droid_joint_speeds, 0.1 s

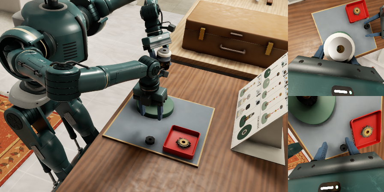R joints 105 34 -106 101 -82 71 -19, 479 -101 950, 11 12 -99, 99 -11 10, 58. L joints 119 45 -104 122 89 -65 -132, 448 99 1047, 43 -25 -87, -52 -85 -1, 55. Torso joints 361. Base. Camera 689 -942 1636, -23 79 -57, 94 34 8

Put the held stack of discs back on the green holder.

[-0.12, 0.01, -0.10, -0.45, 0.07, 0.32, -1.35, 0.48, -0.08, -0.40, 0.01, -0.13, -0.12, 0.04, 0.30, 0.59, 0.003, 0.000, 0.000, 0.00]
